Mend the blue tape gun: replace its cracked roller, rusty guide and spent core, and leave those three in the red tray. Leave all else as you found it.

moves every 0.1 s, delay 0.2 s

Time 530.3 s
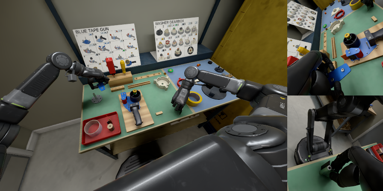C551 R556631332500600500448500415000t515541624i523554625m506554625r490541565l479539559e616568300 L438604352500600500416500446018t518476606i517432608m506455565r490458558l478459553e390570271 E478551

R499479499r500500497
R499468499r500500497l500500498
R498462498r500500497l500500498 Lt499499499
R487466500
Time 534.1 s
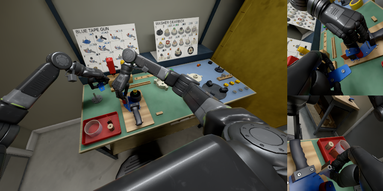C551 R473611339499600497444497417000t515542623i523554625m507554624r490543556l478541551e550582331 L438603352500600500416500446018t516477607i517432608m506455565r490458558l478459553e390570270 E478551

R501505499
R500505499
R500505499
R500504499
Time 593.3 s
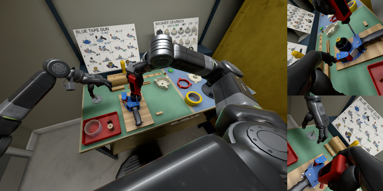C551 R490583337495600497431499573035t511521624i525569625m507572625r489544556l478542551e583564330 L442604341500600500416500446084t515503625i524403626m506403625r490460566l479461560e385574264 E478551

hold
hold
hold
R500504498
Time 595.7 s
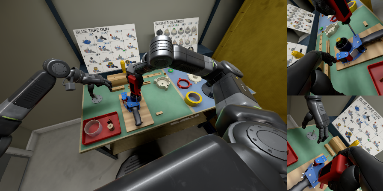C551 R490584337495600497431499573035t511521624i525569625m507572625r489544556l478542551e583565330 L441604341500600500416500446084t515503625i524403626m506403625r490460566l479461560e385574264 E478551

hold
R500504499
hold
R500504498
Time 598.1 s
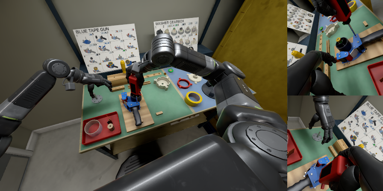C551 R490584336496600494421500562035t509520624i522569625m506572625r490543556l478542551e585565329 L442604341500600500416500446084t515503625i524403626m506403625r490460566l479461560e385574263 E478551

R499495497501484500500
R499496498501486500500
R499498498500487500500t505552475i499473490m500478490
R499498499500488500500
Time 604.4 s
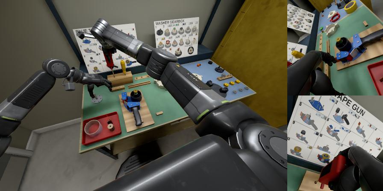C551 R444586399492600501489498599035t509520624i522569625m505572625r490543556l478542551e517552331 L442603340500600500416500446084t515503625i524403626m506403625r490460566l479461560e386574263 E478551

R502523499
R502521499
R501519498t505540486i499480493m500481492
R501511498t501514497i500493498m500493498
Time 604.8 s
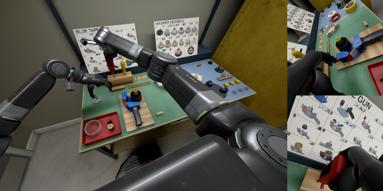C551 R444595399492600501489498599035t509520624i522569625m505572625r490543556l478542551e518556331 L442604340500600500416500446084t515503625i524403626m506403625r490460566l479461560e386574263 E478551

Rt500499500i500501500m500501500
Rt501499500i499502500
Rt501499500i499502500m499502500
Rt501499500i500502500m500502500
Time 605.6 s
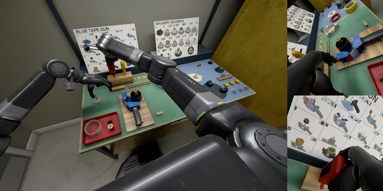C551 R444600399492600501489498599043t509516624i522573625m505576625r490543556l478542551e519559331 L442603340500600500416500446084t515503625i524403626m506403625r490460566l479461560e386574263 E478551

Rt502488501i500515500m500515500r500497504l501499506
Ri500508500m500508500r500499505
Rt501497500m500501500l500499504
Rr500501503l500500502
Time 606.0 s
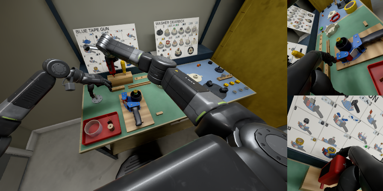C551 R444600399492600501489498599077t514502624i523593626m506595626r490541561l478540556e519559331 L442603340500600500416500446084t515503625i524403626m506403625r490460566l479461560e386574263 E478551

hold
Rr500500501
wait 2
R501487499
R502474499
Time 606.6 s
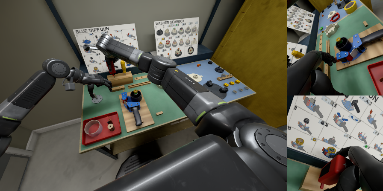C551 R444600399492600501489498599082t515499624i523596626m506596626r490540566l478539559e519559331 L442603340500600500416500446084t515503625i524403626m506403625r490460566l479461560e386574263 E478551

R501463499
R502459499
R501457499
R503459498
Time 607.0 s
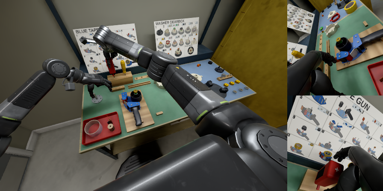C551 R444590399492600501489498599082t515499624i523596626m506596626r490540566l478540559e518555331 L442603340500600500416500446084t515503625i524403626m506403625r490460566l479461560e386574263 E478551

R512467495500496500500
R525477492500491500500t500496500i500503500m500503500e536497513
R540494489500486499500t500491499i500506500m500508499e555509518
R550507485500482499500t500490498i500508499m500510499e567520516
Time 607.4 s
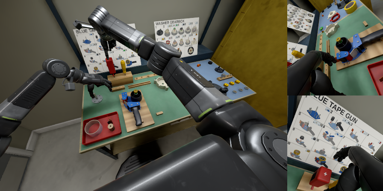C551 R447575398492600501486498599082t515498624i523596626m506596626r490540566l478540559e519547332 L442604340500600500416500446084t515503625i524403626m506403625r490460566l479461560e386574263 E478551

R555516483500481499500t500493499i500507499m500507500e571526510
R554516482500480499500e569522503
R552516482499480499500
R552516482499480499500
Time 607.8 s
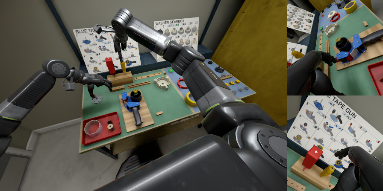C551 R466578392493600500462497593096t515488623i524606624m506606625r490540566l478540559e544554337 L442603340500600500416500446084t515503625i524403626m506403625r490460566l479461560e385574263 E478551

R552515483499480499500
R553516482499479499500
R553516482500479499500
R553516483500480499500
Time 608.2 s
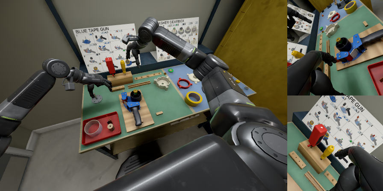C551 R487584385495600498438498578096t515488623i523604625m506606626r490540566l478540559e569561335 L442603340500600500416500446084t515503625i524403626m506403625r490460566l479461560e385574263 E478551

R552516483500480499500
R552515482500480500500
R551515482500480500500
R552515482500480499500
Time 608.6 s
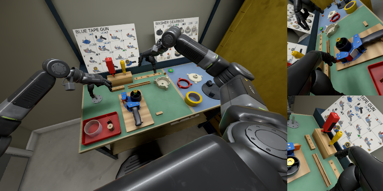C551 R509591378497600498418498557096t515488623i523604625m506606626r490540566l478540559e590564326 L442603340500600500416500446084t515503625i524403626m506403625r490460566l479461560e385574263 E478551

R552515482500480499500
R551515483500481499500
R551515483500481499500
R551515482500480499500
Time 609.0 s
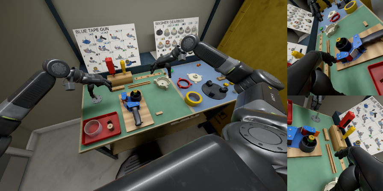C551 R530597371498600498405499532096t515488623i523604625m506606626r490540566l478540559e606564314 L441603340500600500416500446084t515503625i524403626m506403625r490460566l479461560e385574263 E478551

R552515482500480499500
R552515482500480500500
R552515482501480500500
R551514483501480499500
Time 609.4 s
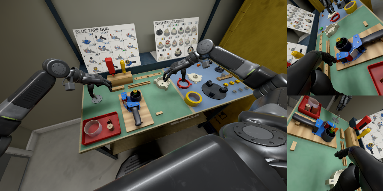C551 R551604364499600498400499505096t515488623i523604625m506606626r490540566l478540559e615560303 L441603341500600500416500446084t515503625i524403626m506403625r490460566l479461560e385574263 E478551

R551514483501480499500
R550515483501480499500
R546515483500482500500
R541515485500484500500
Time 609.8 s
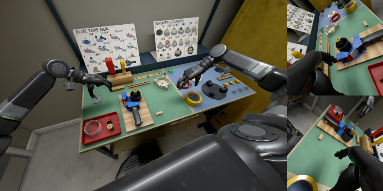C551 R573610358499600500403499477096t515488623i523604625m506606626r490540566l478540559e621556296 L441603341500600500416500446084t515503625i524403626m506403625r490460566l479461560e385574263 E478551

R530516489500488499500
R519516493501492499500
R508510496
R502503498
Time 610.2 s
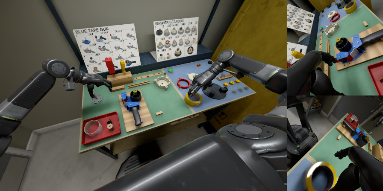C551 R588617353500600500409500458096t515488623i523604625m506606626r490540566l478540559e622553293 L441603341500600500416500446084t515503625i524403626m506403625r490460566l479461560e385574263 E478551

hold
hold
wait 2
R497499499
hold
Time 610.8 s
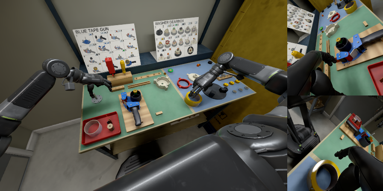C551 R589619352500600500410500456096t515488623i523604625m506606626r490540566l478540559e622554293 L441603341500600500416500446084t515503625i524403626m506403625r490460566l479461560e385574263 E478551

hold
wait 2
Rt500498499i500505498m500502499
Rt500490496i499513494m499508496r499501510l501499504
Rt500483490i498519489m499514491r497520539l500504527
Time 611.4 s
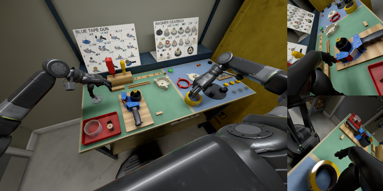C551 R588619352500600500410500456096t515487623i523604625m506606626r490540566l478540559e622554293 L441603341500600500416500446084t515503625i524403626m506403625r490460566l479461560e385574263 E478551

Rt498481487i498521486m498515489r494561547l495536545
Rt499486488i499516488m498515488r497584527l489575527
Rt499492492i500510490m499512491r500570500l491577500
Ri500504494
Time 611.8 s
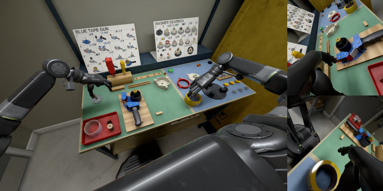C551 R589619352500600500410500456096t514469612i521624615m505621616r486576614l474555600e622554293 L441603341500600500416500446084t515503625i524403626m506403625r490460566l479461560e385574263 E478551

Rt501499498r502513493l500519484
R499500499t501502501i500494504m500497502r500500501l502502498
R499507499t501505505i500495505m500494505r500496504
R499517499i500496504
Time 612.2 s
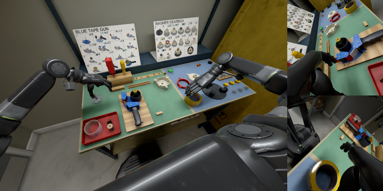C551 R589619352500600500410500456096t514464606i521629607m504630609r488630605l469622587e622554293 L441603341500600500416500446084t515503625i524403626m506403625r490460566l479461560e385574263 E478551

R499523499499499500500i500497502m500496503r500497503
R498524500t500502502i500498501m500499500
R498523499t500506503i500495503m500497501
R499521499t500501501i500500501m500499501
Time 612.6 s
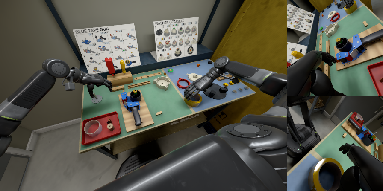C551 R588627352500600499410499456096t515469611i521624612m504624614r487625610l471620589e621556295 L441603341500600500416500446084t515503625i524403626m506403625r490460566l479461560e385574263 E478551

R499512499t500506503i500497501m500497501
R499504499t500498499i500502499m500501500
hold
Rt500498499i500501500m500500501r500497502l501499501
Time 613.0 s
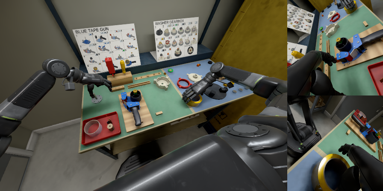C551 R588634352500600499410499455096t515473614i521621614m504622614r487624611l471620589e620560296 L441603341500600500416500446084t515503625i524403626m506403625r490460566l479461560e385574263 E478551

Rt500503502i500496504m500496504r500494504l501497503
Ri500495504m500495504l501497503
Rt500504503i500494504m500495504r500495504l500497503
Ri500492505m500494504r500495503l500496504
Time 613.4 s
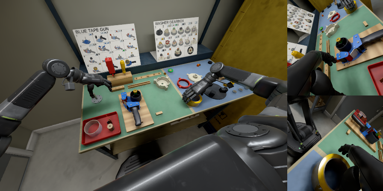C551 R588634352500600499410499455096t515473614i521621615m504621617r487620613l472618591e620560296 L441603341500600500416500446084t515503625i524403626m506403625r490460566l479461560e385574263 E478551

Rt500502501m500494503r500495503l500496504
Rt500502501i500494503m500494503r500495503l500495504
Rt500503502i500493504m500495503r500496503l500495504
Rt500504502m500496503r500496503l500496503
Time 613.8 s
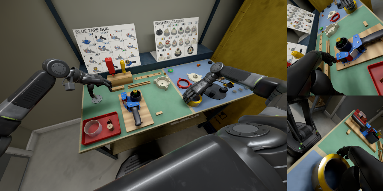C551 R588634352500600499410499455096t515476617i521612621m504614621r488614617l472613596e620560296 L441603341500600500416500446084t515503625i524403626m506403625r490460566l479461560e385574263 E478551

Rt500504503i500495503m500495503r500495503l500496503
Rt500504502i500498501m500495502r500494502l500494504
Rt500506503m500494501r500494501l500494504
Rt500505502m500495500r500495500
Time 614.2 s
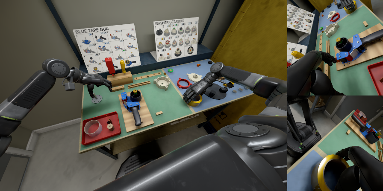C551 R588634352500600499410499455096t515480619i521607624m504609624r488610621l472609599e620560296 L441603341500600500416500446084t515503625i524403626m506403625r490460566l479461560e385574263 E478551

Rt500501500m500495500r500495500l501497502
Rm500495500r500495500l501497502
Rm500495500r500495500l500497502
Rt500511503i500493502m500498500r500498500
Rt500524506i500487504m500496501
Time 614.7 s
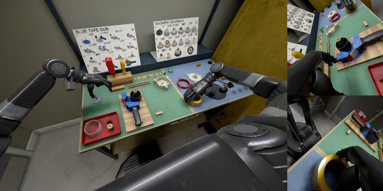C551 R588634352500600499410500455096t515483621i521608623m504602625r488601621l472602604e620560296 L441603341500600500416500446084t515503625i524403626m506403625r490460566l479461560e385574263 E478551

Rt501536505i499483504m500492501
Rt501533505m500490501
Rt501531504i499482504m500489500r500495501
Rt500529503m500487500r500493501
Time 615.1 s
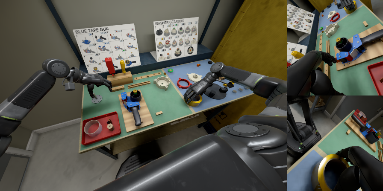C551 R588634352500600499410500456096t515488622i522606624m504602625r488599621l472599605e620560296 L441603341500600500416500446084t515503625i524403626m506403625r490460566l479461560e385574263 E478551

Rr500494501
R499499499
R499489498
R499477498500500500500
R499466499t497527502m502484500r502494501
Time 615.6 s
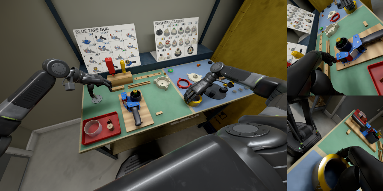C551 R588634352500600500410500455096t516489623i522606624m503603625r487599622l472599605e620560296 L441603341500600500416500446084t515503625i524403626m506403625r490460566l479461560e385574263 E478551

R496463499500502500500
R483466499500507500500t495526502i497482504r503493501
R468475499500512500500
R454483500500517500500
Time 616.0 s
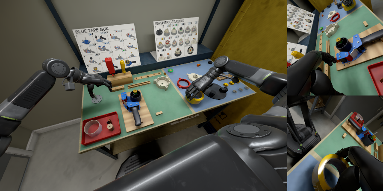C551 R587623352500600500410500456096t517490623i523605624m504604625r486601622l472599605e621556294 L441603341500600500416500446084t515503625i524403626m506403625r490460566l479461560e385574263 E478551

R446487501500521500500
R443489500500522501500
R442490500500522501500t495525502m502483501
R443490500501522501500
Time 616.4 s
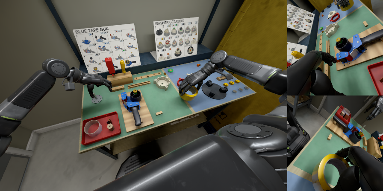C551 R574616353501600499404501473096t516490623i522606624m504604625r486601622l472599605e622553293 L441603341500600500416500446084t515503625i524403626m506403625r490460566l479461560e385574263 E478551

R442489500501523501500e493507512
R443489500501522501500e490508516
R442489501501522501500e485515521
R443490500500522500500e481518525
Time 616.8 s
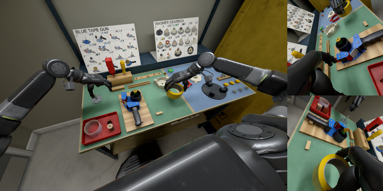C551 R548612353500600499400501509096t515490623i522606624m504605625r486601622l472599605e621556296 L441603341500600500416500446084t515503625i524403626m506403625r490460566l479461560e385574263 E478551

R442490500500523500500e475521529
R443490500501522500500
R443490500501522501500t497524502i496482504r504492501
R443489500501523501500
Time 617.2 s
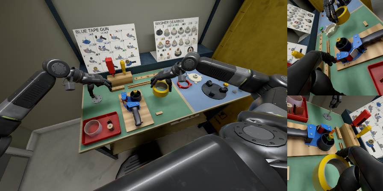C551 R525608354501600499408501539096t514490623i522606624m504605625r487601622l472599605e613563306 L441603341500600500416500446084t515503625i524403626m506403625r490460566l479461560e385574263 E478551

R443489499500523500500
R446491499500521500500
R452495500501519500500
R464503499501514500500
